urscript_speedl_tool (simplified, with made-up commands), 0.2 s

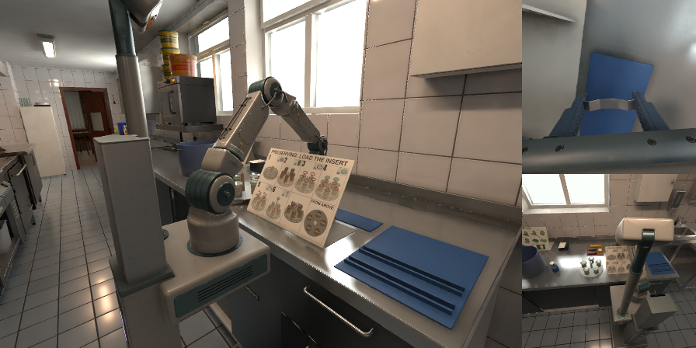R 229 366 1040, -6 100 -7, 57 9 82, 64. Base. Camera 429, -1 25 97, 100 3 0

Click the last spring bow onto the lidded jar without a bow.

speedl(in_tool([0.161, 0.054, -0.168, -0.01, 0.07, 0.80]), a=5)
rq_move(129)
set_base([0.000, 0.000, 0.00])
